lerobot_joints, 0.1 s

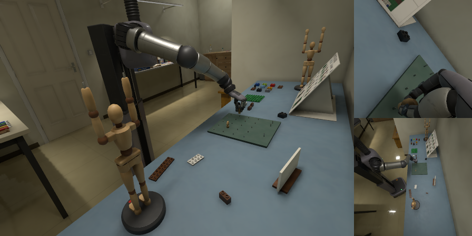R joints 68 11 72 64 -142 -67 107, 573 -20 770, 0 0 -100, 87 -49 0, 0, tips 12 30 105, 14 48 106, 5 36 59, -8 34 52. Torso joints 828. Base. Camera 432 -922 1143, -22 89 -40, 98 19 -12
{"j1.pos": 68.5, "j2.pos": 11.2, "j3.pos": 72.3, "j4.pos": 64.2, "j5.pos": -142.1, "j6.pos": -67.3, "j7.pos": 107.1, "grip.pos": 0, "thumb_x.pos": 12.5, "thumb_y.pos": 30.3, "thumb_z.pos": 105.2, "index_x.pos": 13.6, "index_y.pos": 47.9, "index_z.pos": 106.0, "middle_x.pos": 5.4, "middle_y.pos": 36.5, "middle_z.pos": 58.6, "ring_x.pos": -8.4, "ring_y.pos": 33.8, "ring_z.pos": 51.8, "t1.pos": 827.8, "forward.pos": 0.0, "left.pos": 0.0, "turn_left.pos": 0.0}

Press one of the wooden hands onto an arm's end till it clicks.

{"j1.pos": 68.8, "j2.pos": 11.3, "j3.pos": 72.3, "j4.pos": 64.6, "j5.pos": -141.8, "j6.pos": -67.6, "j7.pos": 107.0, "grip.pos": 0, "thumb_x.pos": 14.5, "thumb_y.pos": 37.3, "thumb_z.pos": 103.2, "index_x.pos": 14.3, "index_y.pos": 40.4, "index_z.pos": 104.1, "middle_x.pos": 5.4, "middle_y.pos": 36.5, "middle_z.pos": 57.6, "ring_x.pos": -8.4, "ring_y.pos": 34.8, "ring_z.pos": 50.8, "t1.pos": 827.8, "forward.pos": 0.1, "left.pos": 0.0, "turn_left.pos": 0.0}
